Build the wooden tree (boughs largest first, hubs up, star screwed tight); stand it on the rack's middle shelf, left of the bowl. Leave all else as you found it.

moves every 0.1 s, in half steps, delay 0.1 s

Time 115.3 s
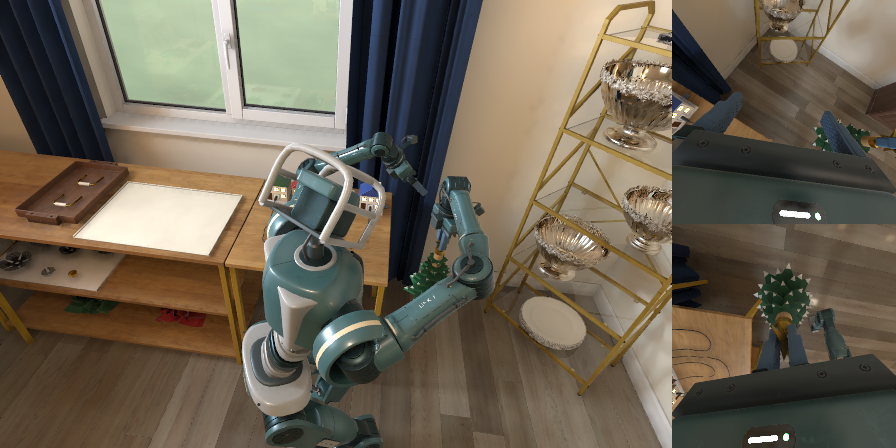C539 R592709483500600500525500403012e583664409 L582691543566573515523499403110e486695560

B571465496
B570465496
B569466496
B567467495
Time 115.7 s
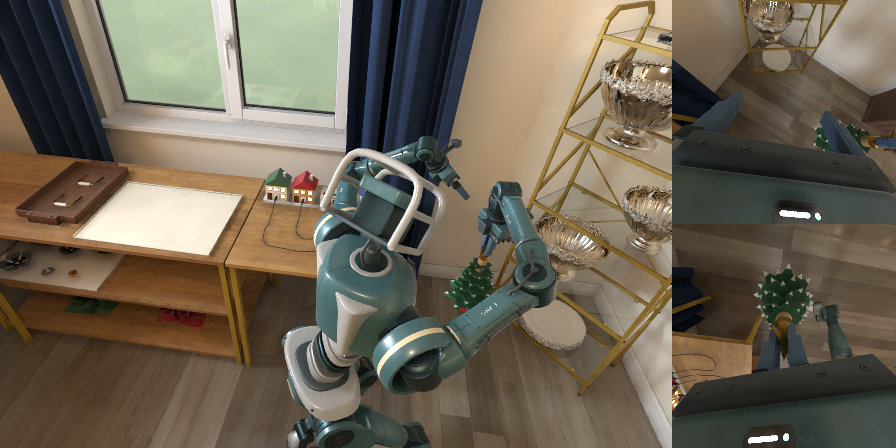C539 R626709478500600500524500403012e616664404 L616691538566573514522499402110e521695556

B567467495
B565468496
B563469496
B561470496
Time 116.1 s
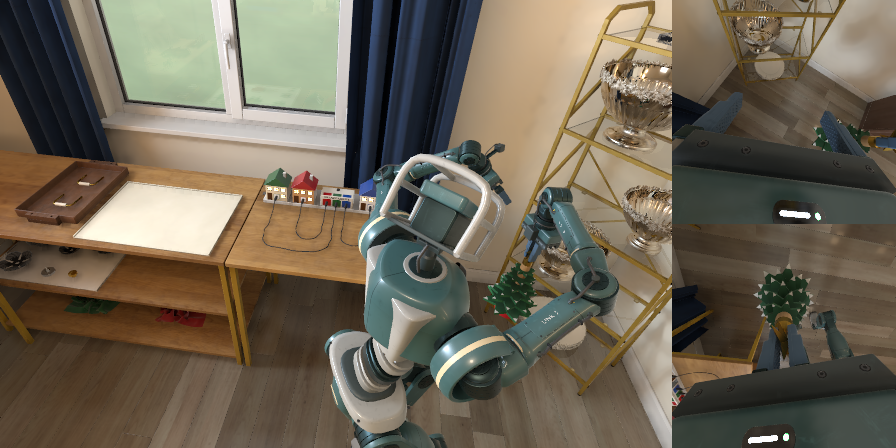C539 R657709473500600500523500403012e646664399 L649691533567573513521499402110e554695553

B559471496
B557472497
B554474497
B551475497
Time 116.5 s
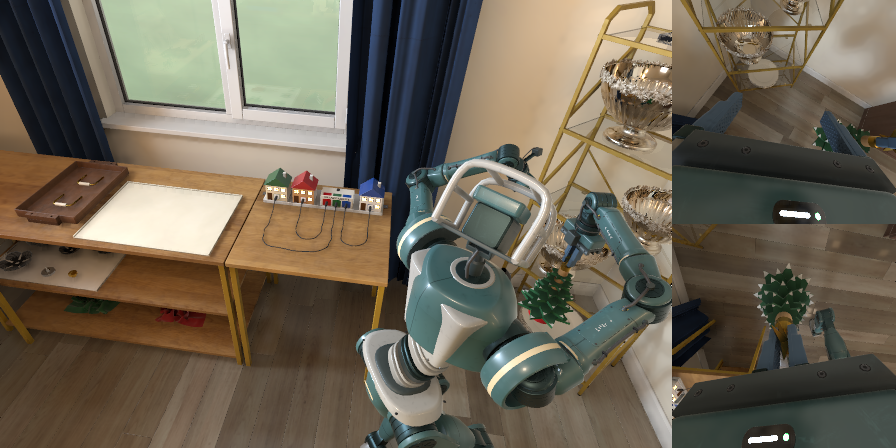C539 R685709469500600500522500402012e673664395 L676691529567573513520499402110e582695549

B546477497
B543479497
B539481497
B535483497
